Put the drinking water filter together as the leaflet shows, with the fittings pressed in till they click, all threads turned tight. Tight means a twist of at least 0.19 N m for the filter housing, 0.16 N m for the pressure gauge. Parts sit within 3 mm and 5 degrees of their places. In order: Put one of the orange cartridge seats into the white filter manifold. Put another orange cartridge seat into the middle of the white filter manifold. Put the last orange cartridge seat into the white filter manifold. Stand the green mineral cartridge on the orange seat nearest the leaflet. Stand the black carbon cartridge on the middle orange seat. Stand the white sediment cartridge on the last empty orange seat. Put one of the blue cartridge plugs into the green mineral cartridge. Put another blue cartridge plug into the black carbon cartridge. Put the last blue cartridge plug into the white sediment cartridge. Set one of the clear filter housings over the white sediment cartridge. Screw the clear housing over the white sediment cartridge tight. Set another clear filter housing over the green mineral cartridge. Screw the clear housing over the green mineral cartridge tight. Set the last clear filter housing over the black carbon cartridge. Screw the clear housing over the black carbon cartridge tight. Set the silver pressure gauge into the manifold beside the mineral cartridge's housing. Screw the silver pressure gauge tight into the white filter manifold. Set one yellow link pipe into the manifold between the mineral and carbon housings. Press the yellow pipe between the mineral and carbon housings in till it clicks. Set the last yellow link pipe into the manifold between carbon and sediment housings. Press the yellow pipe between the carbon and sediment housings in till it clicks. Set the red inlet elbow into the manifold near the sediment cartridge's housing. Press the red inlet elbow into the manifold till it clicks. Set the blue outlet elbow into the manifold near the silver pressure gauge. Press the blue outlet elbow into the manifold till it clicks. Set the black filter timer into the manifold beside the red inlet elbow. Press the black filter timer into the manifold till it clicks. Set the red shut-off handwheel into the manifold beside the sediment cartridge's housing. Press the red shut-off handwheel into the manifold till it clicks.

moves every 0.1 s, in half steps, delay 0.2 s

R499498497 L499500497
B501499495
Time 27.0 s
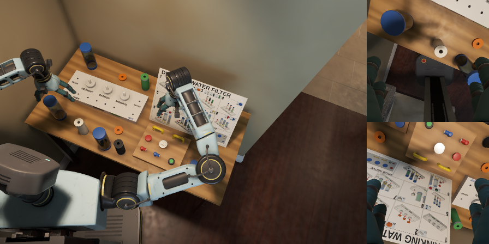C565 R507746377500600500400500497112t519434631i519566631m481566631r481434631e534712309 L387754394500600500600500503112t519566631i519434631m481434631r481566631e324710350

B505495483
L499498497 B509489467
B513484452
R506504501 B515480440
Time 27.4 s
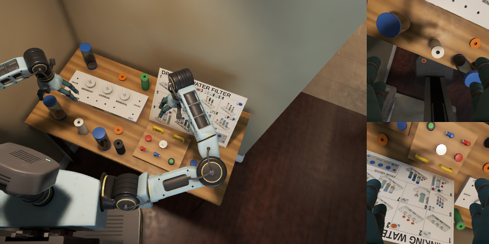C565 R513746374500600500400500502112t519434631i519566631m481566631r481434631e537712305 L393754396500600500600500498112t519566631i519434631m481434631r481566631e330710356

B517477432
B518476429
B518478431
B516480438
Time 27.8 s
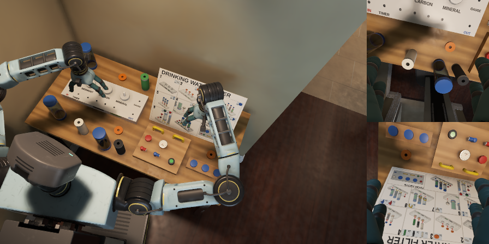C565 R540746360499600500402500521112t519434631i519566631m481566631r481434631e550712287 L427754405500600500598500479112t519566631i519434631m481434631r481566631e356709377

B513483448
B510487461
B506493477
hold
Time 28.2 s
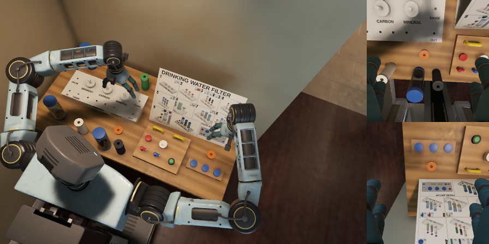C565 R561746343499600500407499537112t519434631i519566631m481566631r481434631e558713271 L457754406499600500593500463112t519566631i519434631m481434631r481566631e380709390

hold
hold
hold
hold
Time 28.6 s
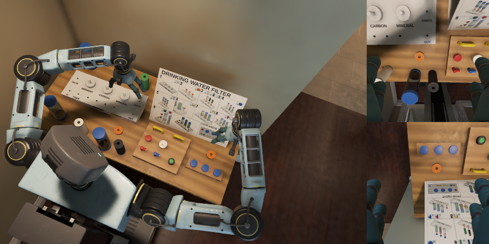C565 R560746343500600500407500537112t519434631i519566631m481566631r481434631e558712269 L456754406500600500593500463112t519566631i519434631m481434631r481566631e382709391

L496518494t500495500i500505500m500505500r500495500
L487538490t500488500i500512500m500512500r500488500
L475572483500498500500t500488500i500512500m500512500r500488500
L469600476500496500500t500489500i500511500m500511500r500489500
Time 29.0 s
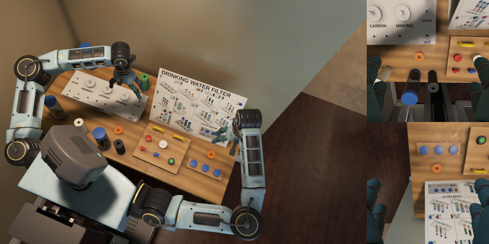C565 R561746343499600500407499537112t519434631i519566631m481566631r481434631e558712269 L457756405500600500593500463106t519561631i519439631m481439631r481562631e381710391

L464620472500496500500t500489500i500511500m500511500r500489500
L463628469500496500500t500489500i500511500m500511500r500489500
L464632467498496499500t500489500i500511500m500511500r500489500
R496498498 L462634466498496499500t500489500i500511500m500511500r500489500
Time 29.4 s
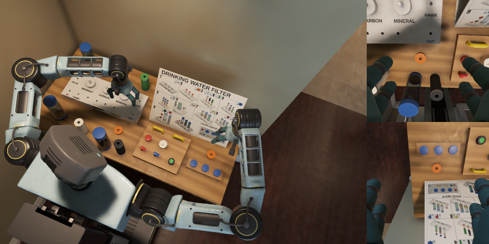C565 R561746343499600500407500537112t519434631i519566631m481566631r481434631e558712269 L452774402499600500594501465078t519546631i519452631m481452631r481548631e376718392

L462634466501496498500t500497500i500505500m500505500r500495500e474550500
L461632468501496498500t500483497i500526496m500526496r500474496
L461630468t500497500i500504500m500504500r500496500
L465626470500496500500t500486498i500520496m500520496r500480496
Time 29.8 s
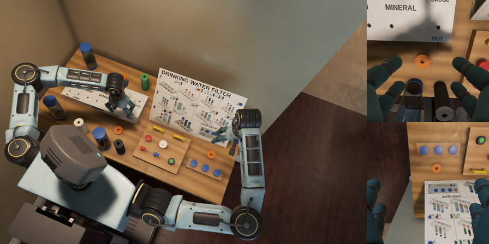C565 R561746343499600500407500537112t519434631i519566631m481566631r481434631e558712269 L446796397500600500594500467055t519535631i519464631m481464631r481536631e371726393

L474606476t500506501i500493501m500493501r500507501
L481582483
L489550491t500508501
hold
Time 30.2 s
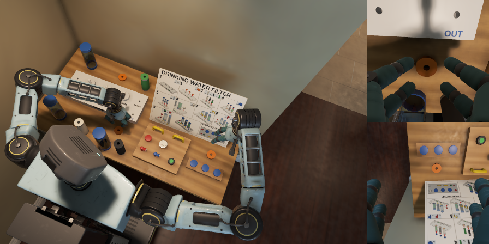C565 R561746343499600500407500537112t519434631i519566631m481566631r481434631e558712270 L442814393499600500595501469046t519532631i519471631m481471631r481530631e369734392

hold
hold
hold
hold
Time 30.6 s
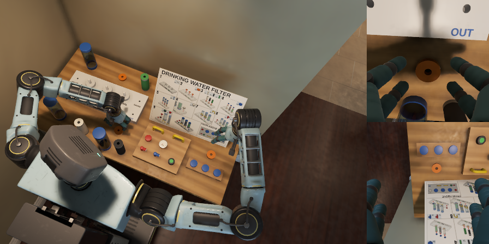C565 R561746343499600500407500537112t519434631i519566631m481566631r481434631e558712270 L441817392500600500595501469053t519535631i519466631m481466631r481534631e369735392

hold
hold
L496498498
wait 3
L498514499
L499530502
L499546502
L499550502500498500500
L500544500
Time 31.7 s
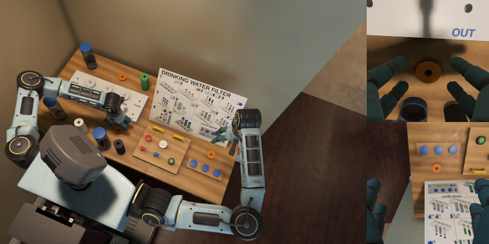C565 R561746343499600500407500537112t519434631i519566631m481566631r481434631e558712270 L441821393499600500595501469053t519535631i519466631m481466631r481534631e370737392

L498534499
L498520499
hold
hold
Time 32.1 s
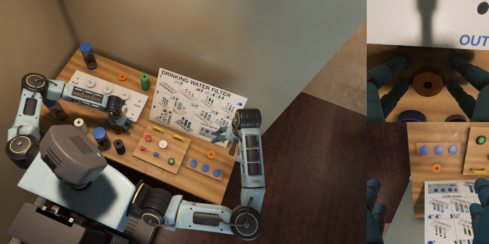C565 R561746343499600500407500537112t519434631i519566631m481566631r481434631e558712270 L441827393499600500595501470053t519535631i519466631m481466631r481534631e372740392

Lr500501500
hold
Li500499500
L498502499m500499500r500502500
L498498499
L498496499
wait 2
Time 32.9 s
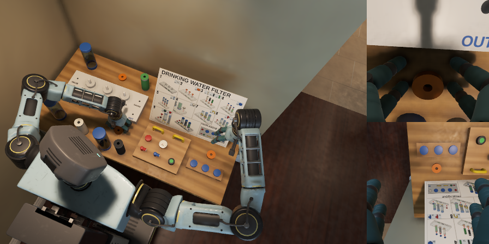C565 R561746343499600500407500537112t519434631i519566631m481566631r481434631e558712270 L441827393500600500595500470053t519535631i519465631m481465631r481535631e371740392

Lr500499500
hold
hold
Lm500507500r500494500
Lm500503502r500497502
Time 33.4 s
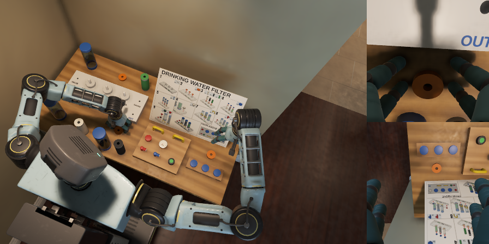C565 R561746343499600500407500537112t519434631i519566631m481566631r481434631e558712270 L441827393499600500595501470054t519535631i519465631m481465631r481535631e371740392

Lm500508499r500492499
Lm500508499r500492499
Lm500508499r500492499
Lm500508499r500492499
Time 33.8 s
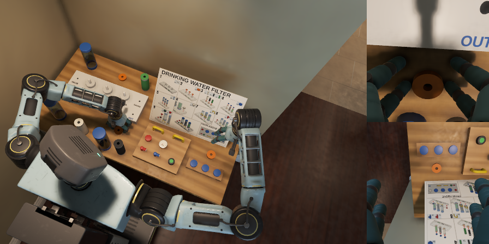C565 R561746343499600500407500537112t519434631i519566631m481566631r481434631e558712270 L441827393499600500595501470054t519535631i519465631m481472631r481528631e371740392

Lm500508499r500492499
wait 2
L498480499r500493498
L496456498
L492424508e478462501
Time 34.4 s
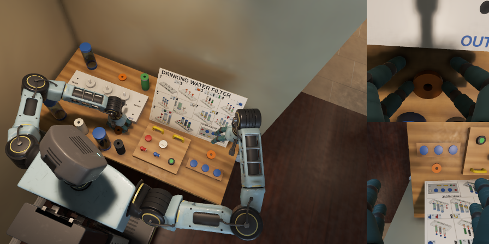C565 R561746343499600500407500537112t519434631i519566631m481566631r481434631e558712270 L441825393499600500595501470054t519535631i519465631m481474632r481527631e371740392

L483406519e468450499
L464406548500502500500e455452494
L445422577e448460489
L428442602e444470484
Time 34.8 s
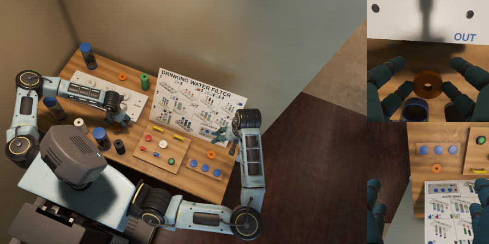C565 R561746343499600500407500537112t519434631i519566631m481566631r481434631e558712270 L438811397500600501595500469054t519535631i519465631m481474632r481526631e367733391

L421456614498502499500
L416462620500504500500
L416466620
L416468620
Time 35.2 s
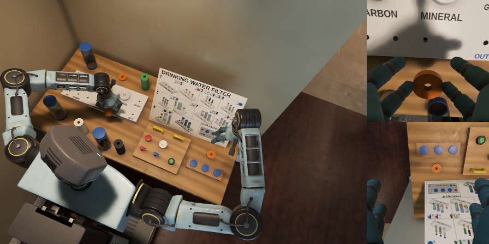C565 R561746343499600500407500537112t519434631i519566631m481566631r481434631e558712270 L428805413500600499595500468054t519535631i519465631m481474632r481526631e358729389

L416468620502502501500
L416468620
L416468620502504501500
L416474619
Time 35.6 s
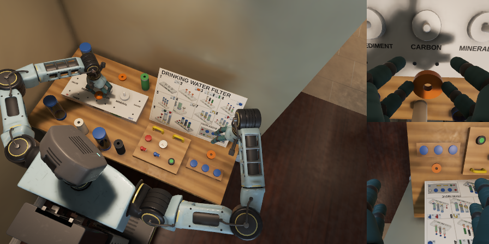C565 R561746343499600500407500537112t519434631i519566631m481566631r481434631e558713270 L414799433500600500594500467054t519535631i519465631m481474632r481526631e355728388

L421482612
L442508580
L465532546
L486534518
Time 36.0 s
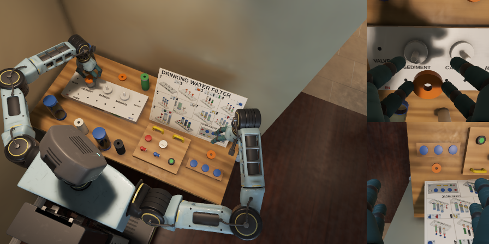C565 R561746343500600500407500537112t519434631i519566631m481566631r481434631e558713269 L401797452500600499594499465054t519535631i519465631m481474632r481526631e359729389

hold
hold
hold
hold
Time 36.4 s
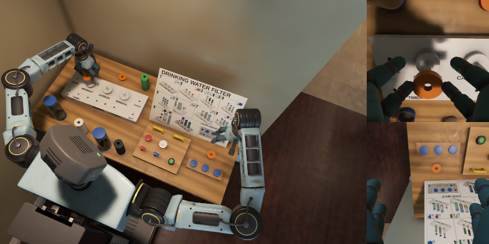C565 R561746343500600500407500537112t519434631i519566631m481566631r481434631e558713269 L400801454500600500594500465054t519535631i519465631m481474632r481526631e360731390

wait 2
L500514500
L501528503499502502500
L501536503
L500538500
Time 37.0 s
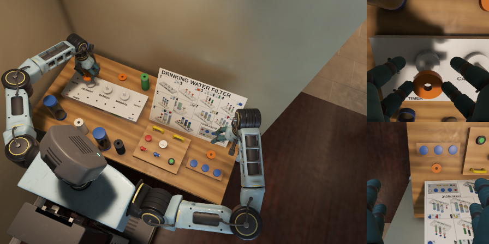C565 R561746343500600500407500537112t519434631i519566631m481566631r481434631e558713270 L401803454500600500594500465054t519535631i519465631m481474632r481526631e361732390

L498542499502500501500
L499546497
L499544497
L499536497
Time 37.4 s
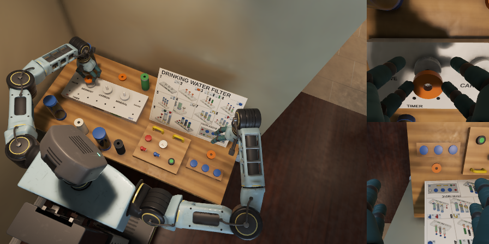C565 R561746343500600500407500537112t519434631i519566631m481566631r481434631e558713269 L401810455499600500594501465054t519535631i519465631m481474632r481526631e363735390

L499522497
hold
hold
hold
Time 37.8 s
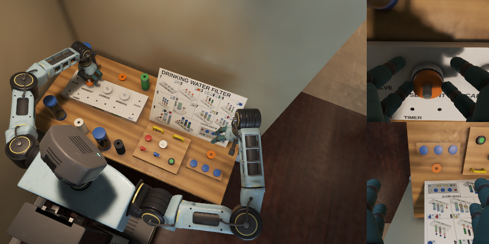C565 R561746343499600500407500537112t519434631i519566631m481566631r481434631e558713269 L401814455499600500594501465054t519535631i519465631m481474632r481526631e364737391

Lm500504499r500497499
Lm500501500r500501500
Lt500502500i500498500m500498500r500502500
Lt500505500i500495500m500496500r500504500
Lt500504500i500496500m500488500r500511500
L498496499t500501500i500498500m500489499r500510500
L499478497m500492499r500507500e501484503
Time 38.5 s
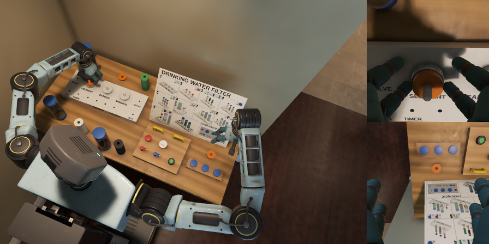C565 R561746343499600500407500537112t519434631i519566631m481566631r481434631e558713270 L401814454499600500594501465061t519539631i519462631m481469632r481531631e364737391

L499456491500506500500
L505432467500530500500m500499500
L511418439498558499500
L515414415498582499500
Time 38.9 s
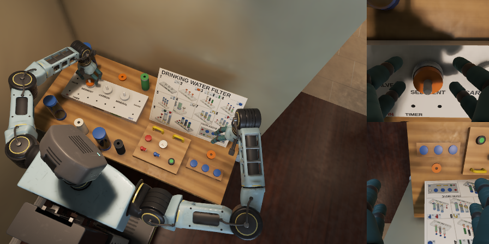C565 R561746343500600500407500537112t519434631i519566631m481566631r481434631e558712269 L401809453499600501592501461061t519538631i519461631m481462631r481538631e362733390

L516422407498592499500
L515450419498580499500
L510480441498558499500
L506500466496534498500
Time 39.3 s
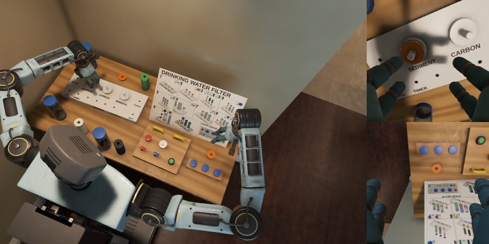C565 R561746343499600500407500537112t519434631i519566631m481566631r481434631e558712269 L403797440499600501566501425061t519538631i519461631m481461631r481538631e351728386

hold
hold
hold
hold
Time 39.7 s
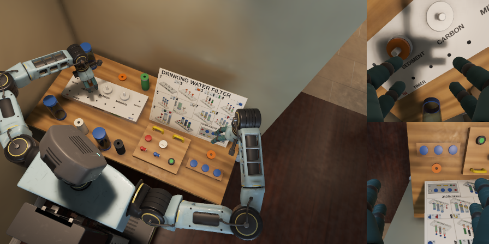C565 R561746343500600500407500537112t519434631i519566631m481566631r481434631e558712270 L404797436500600500554500416061t519538631i519461631m481461631r481538631e349728385

hold
B501500499
B508501490
B521503474
B533504458
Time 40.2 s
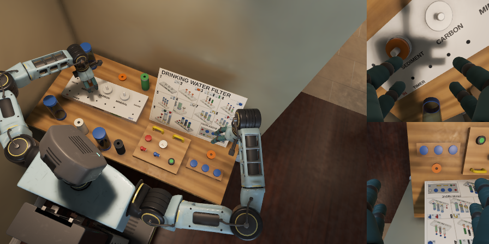C565 R561746342500600500407500538112t519434631i519566631m481566631r481434631e558712269 L406797437500600500553500415061t519538631i519461631m481461631r481538631e350728386

B540504450
B539503451
B531503462
B516502480
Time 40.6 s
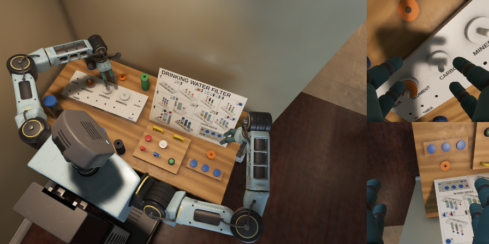C565 R574747341499600499414500551112t519434631i519566631m481566631r481434631e559712267 L434798457500600499540499408061t519538631i519461631m481461631r481538631e369728411

hold
hold
hold
hold
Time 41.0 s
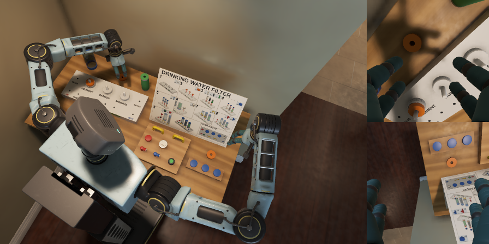C565 R575746338500600500415500553112t519434631i519566631m481566631r481434631e560713266 L437797457500600500538500408061t519538631i519461631m481461631r481538631e373728417

hold
hold
hold
hold
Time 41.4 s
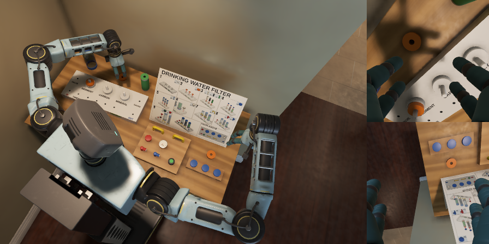C565 R575746339499600500415500553112t519434631i519566631m481566631r481434631e560712267 L438797458500600500538500408061t519538631i519461631m481461631r481538631e374728417

hold
hold
L501512507
L504524515
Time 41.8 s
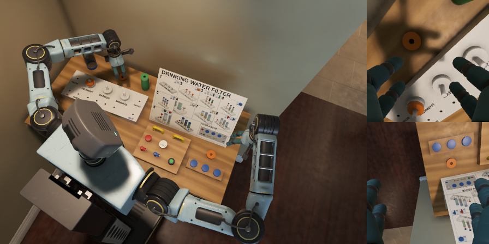C565 R575746339499600500415500553112t519434631i519566631m481566631r481434631e560712267 L437797457500600500538500408061t519538631i519461631m481461631r481538631e374728417

L509546530
L516564544
L518576554
L518582554
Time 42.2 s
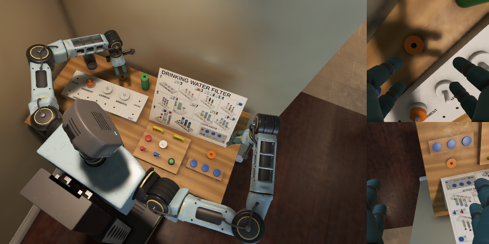C565 R575746339500600500415500553112t519434631i519566631m481566631r481434631e560712267 L439805463500600499538499408061t519538631i519461631m481461631r481538631e379730418

L513572540
L508556523
L502534510
hold
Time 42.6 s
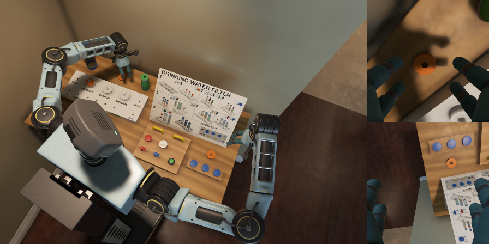C565 R575746339499600500415500553112t519434631i519566631m481566631r481434631e560712267 L442815469500600499538499408061t519538631i519461631m481461631r481538631e388736420

hold
hold
hold
L500514500t500497500i500503500m500504500r500497500
L500530500t500496500i500506500m500506500r500494500
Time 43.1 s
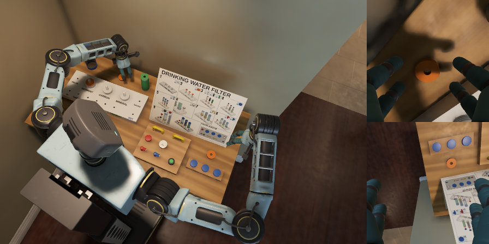C565 R575746339499600500415500553112t519434631i519566631m481566631r481434631e560712267 L442817469500600500538500408061t519538631i519461631m481461631r481538631e389737420

L500546500t500497500i500503500m500503500r500498500
L500550500t500495499i500508499m500508499r500492499
L500544500t500500499i500500499m500499500r500501500
L499534497t500501500i500499500m500499500
